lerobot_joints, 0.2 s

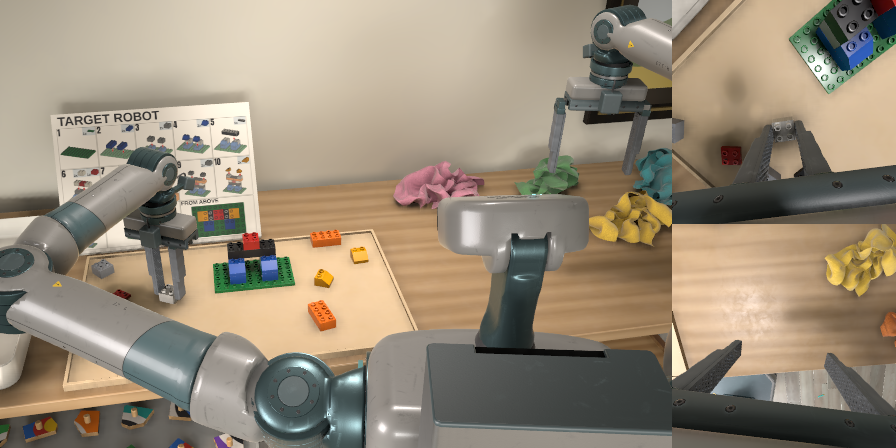R joints 134 29 -121 71 -53 97 -146, 654 -259 260, 0 0 -100, 0 -100 0, 128. L joints 119 73 -112 99 99 -94 7, 533 533 30, 0 0 -100, -30 -95 0, 34. Torso joints 447. Base. Camera -571 167 859, 85 3 -52, 4 -100 1
{"right_j1.pos": 134.3, "right_j2.pos": 29.1, "right_j3.pos": -121.1, "right_j4.pos": 71.3, "right_j5.pos": -52.7, "right_j6.pos": 96.8, "right_j7.pos": -146.2, "right_grip.pos": 100, "left_j1.pos": 118.5, "left_j2.pos": 73.3, "left_j3.pos": -112.2, "left_j4.pos": 98.8, "left_j5.pos": 98.6, "left_j6.pos": -93.7, "left_j7.pos": 6.7, "left_grip.pos": 27, "t1.pos": 446.6, "forward.pos": 0.0, "left.pos": 0.0, "turn_left.pos": 0.0}

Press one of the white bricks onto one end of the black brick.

{"right_j1.pos": 134.2, "right_j2.pos": 29.2, "right_j3.pos": -121.1, "right_j4.pos": 71.3, "right_j5.pos": -52.7, "right_j6.pos": 96.8, "right_j7.pos": -146.2, "right_grip.pos": 100, "left_j1.pos": 118.2, "left_j2.pos": 73.3, "left_j3.pos": -112.2, "left_j4.pos": 98.7, "left_j5.pos": 98.6, "left_j6.pos": -93.4, "left_j7.pos": 6.7, "left_grip.pos": 0, "t1.pos": 446.6, "forward.pos": -0.2, "left.pos": 0.1, "turn_left.pos": 0.0}
